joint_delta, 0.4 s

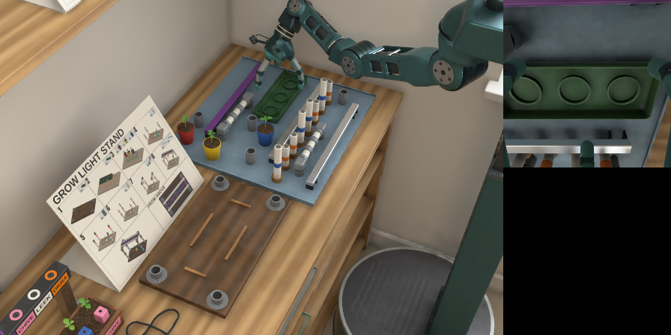R joints 25 56 50 40 -99 104, 626 -177 73, 0 0 -100, -50 -87 0, 139, tips 0 -78 152, 67 39 153, -67 39 153. Torso joints 611. Base. Camera -55 1317 1327, 33 -62 -71, -89 -46 0

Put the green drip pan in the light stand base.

R500493448495546462501t500499500i500500500m500500500 B500500500
